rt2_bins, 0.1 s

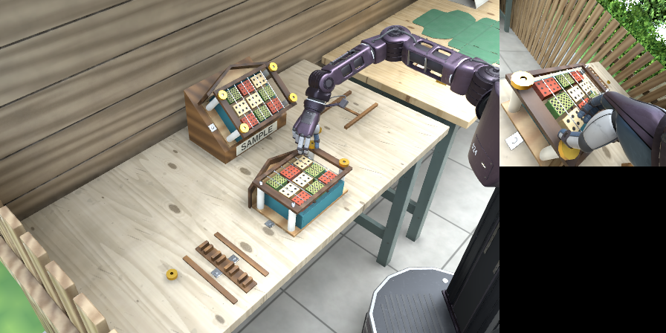R 521 -201 121, -2 0 -100, 53 85 -1, 33, tips 32 18 103, 20 63 105, 5 63 105, -9 34 55, -18 33 49. Base. Camera 720 923 1076, -1 -74 -67, -100 2 0

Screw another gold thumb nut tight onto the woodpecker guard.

0 122 127 129 128 128 128 140 128 128 128 128 128 128 128 128 128 128 128 128 128 128 128 128 128 128
